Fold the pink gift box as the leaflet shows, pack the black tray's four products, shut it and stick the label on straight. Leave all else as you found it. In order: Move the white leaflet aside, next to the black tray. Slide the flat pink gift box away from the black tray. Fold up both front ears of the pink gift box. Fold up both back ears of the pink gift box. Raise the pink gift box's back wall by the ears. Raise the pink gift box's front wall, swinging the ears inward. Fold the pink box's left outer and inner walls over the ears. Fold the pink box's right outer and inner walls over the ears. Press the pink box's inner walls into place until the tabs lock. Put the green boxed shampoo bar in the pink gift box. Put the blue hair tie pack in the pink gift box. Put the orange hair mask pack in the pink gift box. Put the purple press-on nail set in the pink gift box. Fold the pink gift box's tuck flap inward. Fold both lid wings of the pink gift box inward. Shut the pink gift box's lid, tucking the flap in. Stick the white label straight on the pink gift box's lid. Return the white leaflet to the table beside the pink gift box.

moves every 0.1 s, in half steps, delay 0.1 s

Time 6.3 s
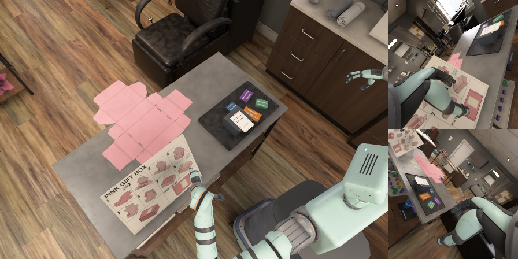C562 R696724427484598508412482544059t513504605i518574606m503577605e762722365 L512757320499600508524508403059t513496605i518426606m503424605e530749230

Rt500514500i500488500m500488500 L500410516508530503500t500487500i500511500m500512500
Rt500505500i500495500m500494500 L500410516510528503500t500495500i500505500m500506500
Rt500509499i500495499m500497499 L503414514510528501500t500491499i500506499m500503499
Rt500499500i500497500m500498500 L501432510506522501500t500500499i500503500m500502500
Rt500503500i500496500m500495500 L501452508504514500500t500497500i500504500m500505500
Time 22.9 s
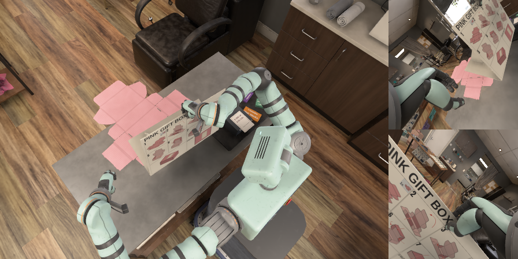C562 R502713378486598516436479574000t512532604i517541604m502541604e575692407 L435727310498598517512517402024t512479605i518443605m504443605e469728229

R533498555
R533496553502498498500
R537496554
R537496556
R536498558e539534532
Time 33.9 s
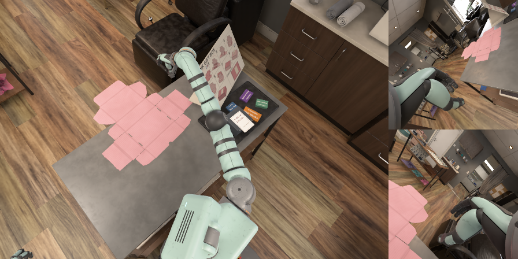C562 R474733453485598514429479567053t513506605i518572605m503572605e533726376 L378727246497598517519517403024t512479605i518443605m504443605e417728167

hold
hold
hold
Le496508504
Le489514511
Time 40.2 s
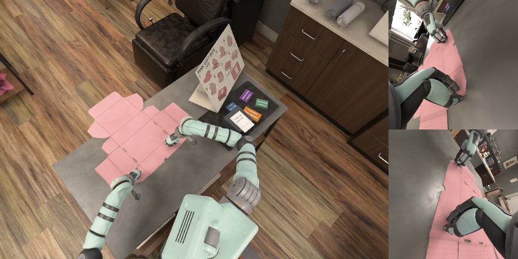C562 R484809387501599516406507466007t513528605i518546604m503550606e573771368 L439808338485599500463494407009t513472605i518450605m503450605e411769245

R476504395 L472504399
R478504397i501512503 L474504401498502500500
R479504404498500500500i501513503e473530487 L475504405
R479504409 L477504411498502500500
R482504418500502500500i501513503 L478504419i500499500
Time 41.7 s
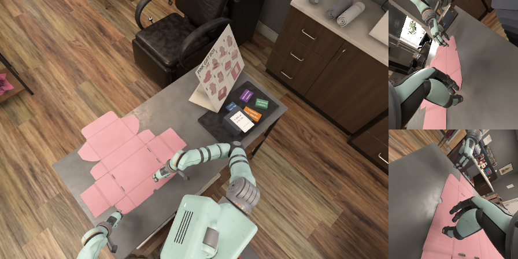C562 R473802339496599512406500465028t513522605i519569607m503557605e564779365 L425802289489599507457502410011t513472605i518449605m503449605e404755192

R522498526485484525500 L489494491530510483500
R520498526485484525500 L487498491530510483500
R520498524487484525500 L487500491528512483500
R522498524487486525500 L487498491530512483500
R522498526485486525500 L489498491530512485500
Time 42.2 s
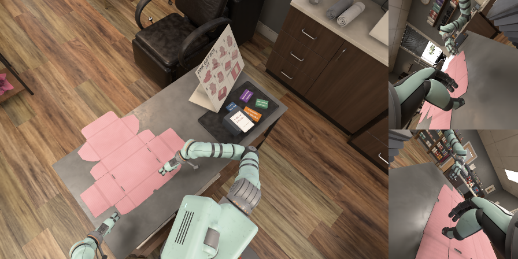C562 R478800346470595494417471452025t513521605i518558605m503558606e581781359 L422800287510593536450536421025t513479605i518442605m503442605e411760182

R522500524485484525500 L491498493523510488500
R520500522487484525500 L494498495517506490500
R516498520490488521500 L498498496511504493500
R513498515492492515500 L500498498506502497500
R507498507495494510500
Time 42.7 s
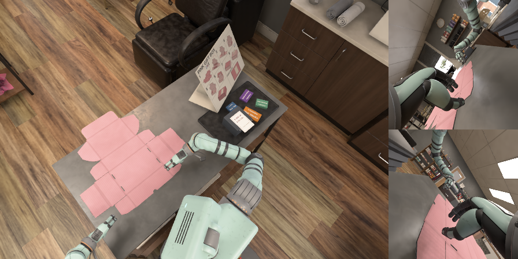C562 R483800352451584478433447447025t513521605i518558605m503558606e586786352 L420799286523582553450556434025t513479605i518442605m503442605e418772180

R504498502497496506500
L502498498
hold
hold
hold
hold
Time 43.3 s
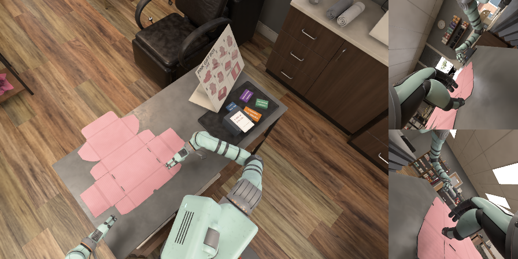C562 R484800353448581474438443447025t513521605i518558605m503558606e586787351 L420800286524581553450557435025t513479605i518442605m503442605e418773180

R502498500 L502498500
R504500500
L502498500
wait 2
R518504526500506500500 L504506537500506500500
R533514550500512500500 L507514571500512500500
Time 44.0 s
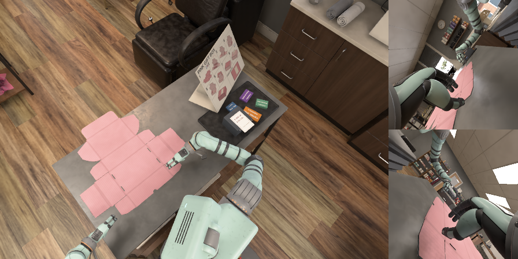C562 R484800353448581474438443447025t513521605i518558605m503558606e586787351 L420800286524581553450557435025t513479605i518442605m503442605e418773180

R533524550500512500500 L509522575500512502500
R527526535500508500500 L508526561500508502500
R515522516 L505522533500504500500
R504514500 L503516506
R497506494 L506508501
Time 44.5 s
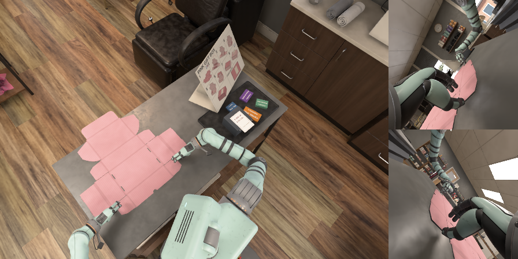C562 R491806364446581478434442452025t513521605i518558605m503558606e590788348 L421806302528581551445557439025t513479605i518442605m503442605e415780198

R491502489 L508504503
R487502489t501498500 L511502509
R487500489t501497500 L513498511
R491494491 L511494507t501503500
R493488493 L508490505t502500500
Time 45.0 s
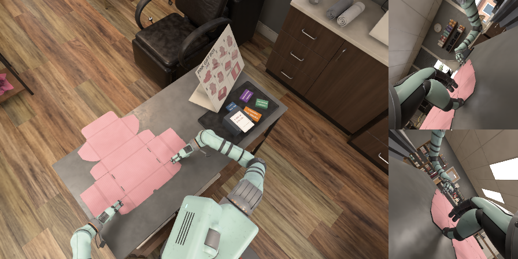C562 R489807362446581478433443452025t511520604i518558605m503558606e589788348 L423807304528581551444557439026t511480604i518442605m503442605e415781199

R494484495t503501501 L506486505t503498500e492492501
R496482496t502504500 L506482503t503496500
R499478494t502506500 L506476501t503494500
R497472492t502508499 L508472501t502492499
R493470489t502509499 L512472503t502490499
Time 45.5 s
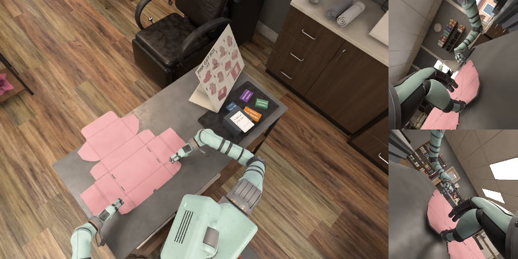C562 R488803361446581478433443452031t512514605i518558605m503558606e589787350 L424803305528582551444557439031t512486605i518442605m503442605e413779199

R489472487t502511499 L513470507t502489498
R487472485t503513499 L515470512t503487498
R483472484t503515498 L519474514t503485498
R482476482t504516498 L521478514t503484498
R485484486t504517497 L515484512t504483497
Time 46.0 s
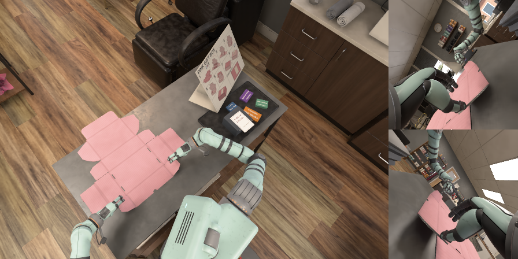C562 R486795359446582479433443452032t511513605i518558605m503558606e588784353 L427796307527582551444556439032t511486605i518442605m503442605e411775200

R513498511t505518497 L487498489t505483497
R539516536t505514497 L459516464t505487497
R537546530t501500500 L463546464t501500500
R521570512t498492502 L484570480t498508502
R508550501t498490502 L497550492t498510502
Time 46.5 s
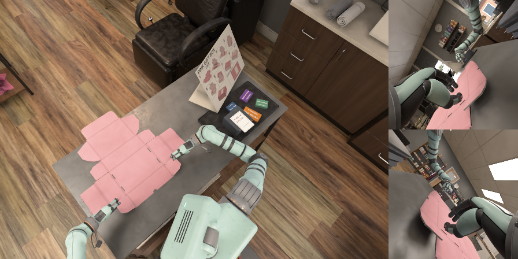C562 R490799364446581478434443452014t515531602i518558605m503558606e591785351 L422799303528581551445557439014t515469602i518442605m503442605e412776197

R502516498t498493501 L500516498
Lt499504501
hold
R498496496 L506496501
R483496484 L521496514
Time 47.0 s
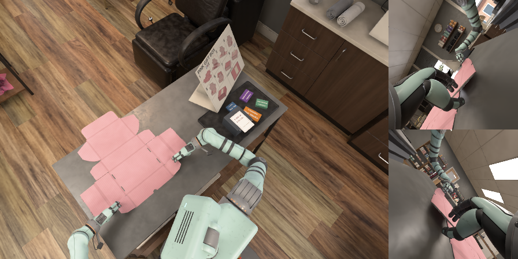C562 R491806364446581478434442452024t513521604i518558605m503558606e590788348 L421806302528581551445557439025t513479604i518442605m503442605e415780198

R469492471t500502500i500497500m500497500 L533494527t500497500i500502500m500502500e494500520
R467482469502500496500t500506499i500496499m500497499 L535484528498500504500t500493499i500503500
R473472473505500494500t500502500i500498500m500497500 L530472523495500506500t500497500i500502500
R484470480507500493500t500502500i500499500 L521470514491500507500
R493476487507500491500t501511497i499493498m500496499 L514474505491500507500t501489497i500507498m500503499
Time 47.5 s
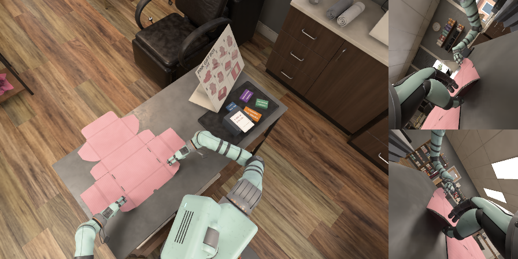C562 R484803358448583479432445451019t513524604i518555605m503555605e587787351 L428803308526583550443555438019t513476604i518444605m503444605e412778202

R499484494505502494500t502524491i499484494m500492496 L508484501495500506500t502476491i499515495m500507497
Rt504532485i499479491m501489495 Lt504467484i499520492m500511496
R502496498500500500500t503523488i500485493m501492496 Lt503477488i499514494m500508497
Rt502517492m500495499 Lt502484492i499514494
Rt502519490i500484493m500493498 Lt502481489i499517492m501506498
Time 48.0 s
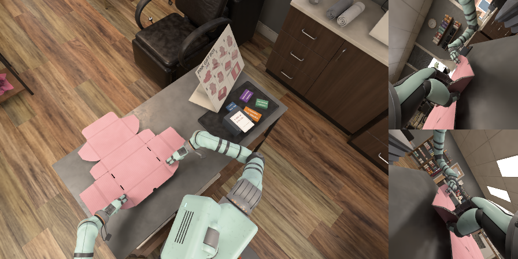C562 R483800357451586483430450450000t514536601i517548603m504549602e587785353 L430800309523586546441550436000t514463601i517451603m503451602e409774203

R501498494t502521488i498482492m500492497 L501496492t503480489
R501498474500496500500t502523488m500491497 L506496464500496500500t503478487i500519491m501508497
R499496452500492500500t504523487i502482492 L510498435498492500500t502477487
R498496440502490498500 L512496421500492500500
R500496440502492498500 L512496421500492500500
